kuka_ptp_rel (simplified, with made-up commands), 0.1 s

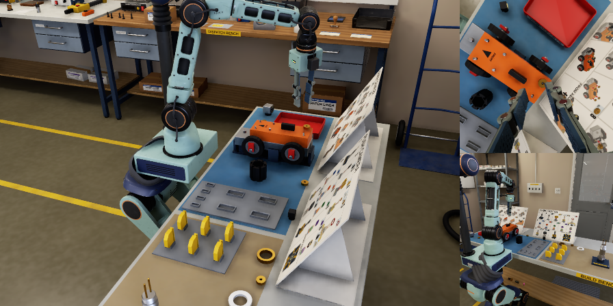R joints -12 8 7 94 5 78 -124, 433 164 239, -2 10 -100, 62 78 6, 35. Torso joints 245. Base. Camera 718 -1201 848, -33 79 -51, 93 37 -3

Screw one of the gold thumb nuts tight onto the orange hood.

PTP_REL {A1 1.60, A2 0.53, A3 2.50, A4 -0.27, A5 -1.23, A6 -0.05, A7 -4.60}
